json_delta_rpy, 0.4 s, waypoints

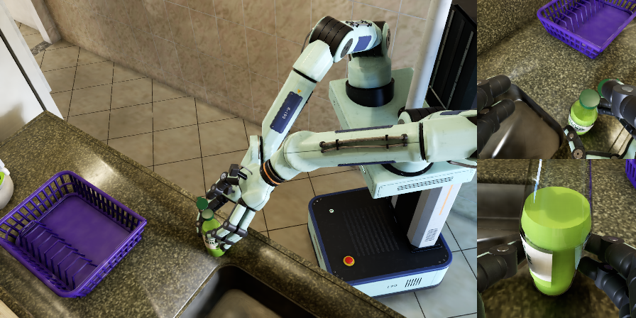R 687 345 65, 62 57 -53, 67 -74 0, 54, tips 0 -42 176, 15 34 178, -15 36 178. L 664 401 251, 78 -1 -63, -2 -100 0, 100, tips 0 62 177, 15 -60 178, -15 -60 178. Camera 604 1030 1142, -2 -66 -75, -98 14 -10

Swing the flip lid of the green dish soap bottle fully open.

{"right": {"position": {"x": -12.3, "y": -11.0, "z": 1.8}, "rotation": {"roll": 0.0, "pitch": -0.4, "yaw": 0.2}, "grip": 0.54, "thumb": {"thumb_x": 0.0, "thumb_y": -13.9, "thumb_z": 0.2}, "index": {"index_x": 0.0, "index_y": 17.1, "index_z": 0.0}, "middle": {"middle_x": 0.0, "middle_y": 14.8, "middle_z": 0.0}}, "left": {"position": {"x": -49.0, "y": 14.4, "z": 27.4}, "rotation": {"roll": 0.0, "pitch": 0.1, "yaw": 0.0}, "thumb": {"thumb_x": 0.0, "thumb_y": 0.1, "thumb_z": -0.6}, "index": {"index_x": 0.0, "index_y": -0.2, "index_z": 0.2}, "middle": {"middle_x": 0.0, "middle_y": -0.2, "middle_z": 0.2}}}
